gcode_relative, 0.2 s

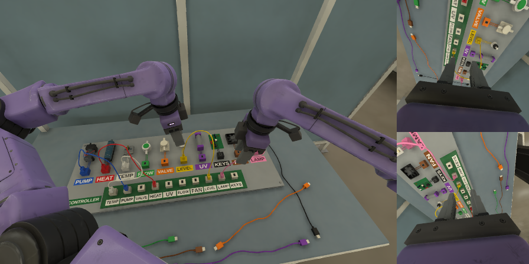R 455 60 263, -4 16 -99, -93 -38 -2, 36. L 424 258 271, 10 -13 -99, 77 64 0, 36. Base. Camera 121 36 692, 61 30 -73, 45 -89 0

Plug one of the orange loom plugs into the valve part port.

T1 G91 G1 X26.6 Y-41.1 Z2.3 A-2.6 B-1.5 C5.3 S35.8
T2 G91 G1 X-20.1 Y-27.6 Z-1.2 A1.5 B1.3 C1.9 S35.8
